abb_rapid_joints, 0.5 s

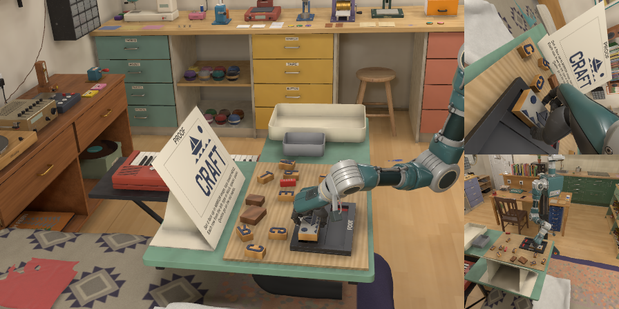R joints 4 13 6 102 -28 -91 30, 435 -386 908, -31 -26 -91, 67 -74 -1, 30, tips 15 14 124, 15 74 125, 6 45 63, -10 43 56, -22 42 51. Torso joints 850. Base. Camera 1283 646 1762, -46 -78 -43, -84 54 -6
MoveAbsJ [3.6,12.8,5.9,102.1,-27.5,-91.2,29.7], vmax, fine, tool0;
g_MoveTo 29.9;
Set_thumb [14.5,14.5,124.2];
Set_index [14.6,73.9,125.1];
Set_middle [6.4,44.8,62.5];
Set_ring [-10.0,42.6,56.1];
Set_little [-21.9,41.6,50.8];
Set_torso [850.5];
Set_base [0.0,0.0,0.0];

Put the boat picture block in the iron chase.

MoveAbsJ [3.7,12.5,5.5,100.9,-27.9,-90.5,30.7], vmax, fine, tool0;
g_MoveTo 15.3;
Set_thumb [16.4,37.3,120.4];
Set_index [17.4,51.8,120.1];
Set_middle [6.3,44.8,62.9];
Set_ring [-10.1,42.2,56.2];
Set_little [-21.4,41.3,51.0];
Set_base [-0.1,0.0,0.0];
